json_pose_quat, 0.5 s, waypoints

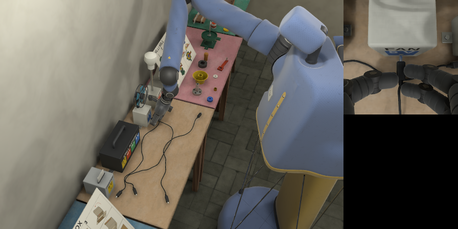R 660 -231 42, 30 -13 -95, -38 -92 0, 5, tips 0 -15 159, 15 14 161, -15 11 160. Base. Camera 555 1101 1501, 1 -69 -73, -100 -2 0
{"arm": {"position": [0.660, -0.231, 0.042], "rotation": [0.034, 0.967, -0.192, 0.162], "gripper": 0.005, "thumb": [0.000, -0.015, 0.159], "index": [0.015, 0.014, 0.161], "middle": [-0.015, 0.011, 0.160]}, "base": [0.000, 0.000, 0.000]}

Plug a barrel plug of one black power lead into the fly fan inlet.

{"arm": {"position": [0.669, -0.235, 0.042], "rotation": [0.034, 0.967, -0.192, 0.163], "gripper": 0.000, "thumb": [0.000, -0.002, 0.151], "index": [0.015, 0.002, 0.155], "middle": [-0.015, 0.002, 0.155]}}
